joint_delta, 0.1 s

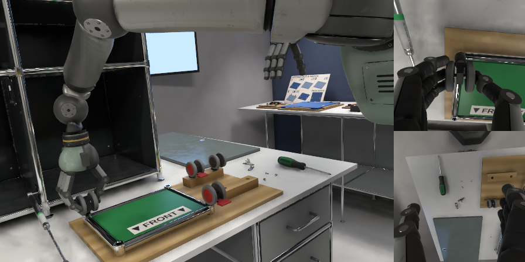R joints -39 146 63 115 -76 39 76, 455 -168 346, 0 0 -100, 0 100 0, 126, tips 0 -75 145, 23 74 147, 0 74 147, -23 74 147. L joints 103 38 -133 61 -63 25 -155, 636 436 80, 1 1 -100, 0 -100 -1, 34, tips 0 27 144, 23 -24 147, 0 -25 147, -23 -24 146. Torso joints 829. Base. Camera -124 651 371, 78 -60 -19, -62 -78 -9

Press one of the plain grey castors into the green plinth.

R498503499495500500498500 L483494500486513500500485t500465483i500521493m500521493r500520493 B500500500
